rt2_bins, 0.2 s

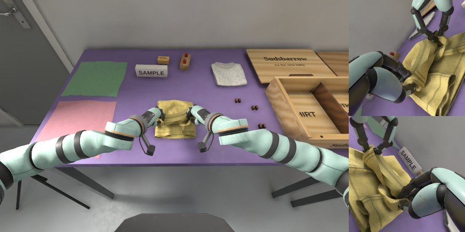R 489 -64 33, 32 19 -93, 81 46 37, 0, tips 11 37 102, 19 47 105, 3 48 104. L 481 53 33, 33 -18 -93, -81 45 -38, 0, tips 13 -36 102, 18 -48 105, 4 -48 104. Base. Head 0 45. Camera 151 0 517, 59 0 -81, 0 -100 0

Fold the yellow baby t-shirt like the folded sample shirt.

0 128 128 128 128 128 128 170 128 120 129 127 134 128 129 132 129 128 128 128 128 128 128 172 128 135 129 128 123 129 128 125 128 128 128 128 128 128
